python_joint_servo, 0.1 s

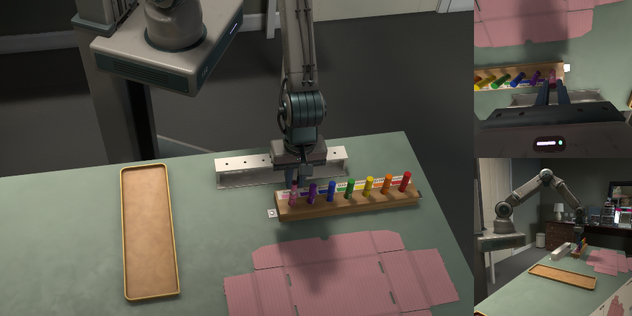R joints 15 47 -31 97 32 45 -1, 495 -319 112, 0 0 -100, -86 -50 0, 15. Torso joints 557. Base. Camera 659 -1085 1091, -24 61 -76, 93 37 0
arm.servo_j([0.255, 0.821, -0.536, 1.699, 0.563, 0.781, -0.017])
arm.gripper.move(0.015)
torso.move(0.557)
base.move(0.000, 0.000, 0.000)

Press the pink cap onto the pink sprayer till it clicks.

arm.servo_j([0.262, 0.836, -0.525, 1.699, 0.572, 0.765, -0.024])
arm.gripper.move(0.000)
